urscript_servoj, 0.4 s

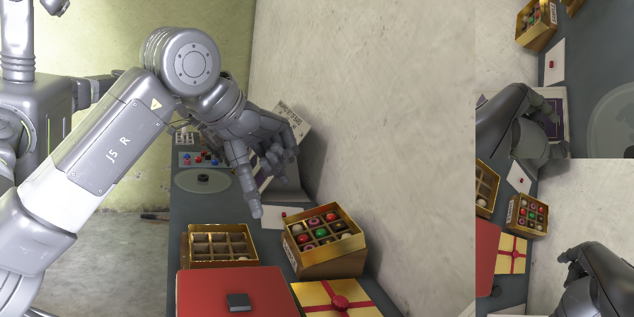R joints 76 68 -25 97 85 -90 -44, 499 -421 327, 44 -29 -85, 56 83 0, 72, tips 15 -12 123, 16 105 124, 6 44 75, -10 40 66, -21 39 60. L joints 93 69 -93 111 72 -40 -21, 535 275 98, 44 22 -87, -48 88 -2, 16, tips 15 -25 124, 15 -68 125, 6 -44 74, -9 -40 66, -21 -39 60. Torso joints 233. Base. Camera 362 -855 542, 18 92 -35, 98 -16 8
servoj([1.3265, 1.1835, -0.4389, 1.6952, 1.4888, -1.5653, -0.7676]) # right
rq_move(64) # right
set_thumb([0.015, -0.012, 0.123]) # right
set_index([0.016, 0.105, 0.124]) # right
set_middle([0.006, 0.044, 0.075]) # right
set_ring([-0.010, 0.040, 0.066]) # right
set_little([-0.021, 0.039, 0.060]) # right
servoj([1.6178, 1.1980, -1.6220, 1.9383, 1.2538, -0.6994, -0.3674]) # left
rq_move(212) # left
set_thumb([0.015, -0.025, 0.124]) # left
set_index([0.015, -0.068, 0.125]) # left
set_middle([0.006, -0.044, 0.074]) # left
set_ring([-0.009, -0.040, 0.066]) # left
set_little([-0.021, -0.039, 0.060]) # left
set_torso([0.233])
set_base([0.000, 0.000, 0.0000])

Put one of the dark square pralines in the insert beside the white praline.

set_index([0.016, 0.106, 0.124]) # right
set_middle([0.006, 0.043, 0.075]) # right
set_little([-0.022, 0.039, 0.061]) # right
servoj([1.5715, 1.3519, -1.5771, 1.8519, 1.1274, -0.7320, -0.1904]) # left
rq_move(211) # left
set_index([0.015, -0.068, 0.126]) # left
set_ring([-0.010, -0.040, 0.066]) # left
set_base([0.000, 0.000, -0.0001])
